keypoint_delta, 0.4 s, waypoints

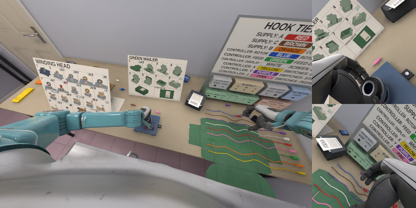R 435 446 216, 0 100 0, 24 0 97, 57, tips 15 11 124, 24 83 125, 6 83 125. L -59 588 303, -1 100 0, -24 0 -97, 42, tips 19 -18 124, 24 -76 125, 6 -74 125. Base. Head 14 55. Camera 668, 0 82 58, 100 0 0

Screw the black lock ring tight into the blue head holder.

R500500500499500495501500504t500500500i500501500m500501500 L499500499475501536528501464t499497499i500502500m500502500 E497499
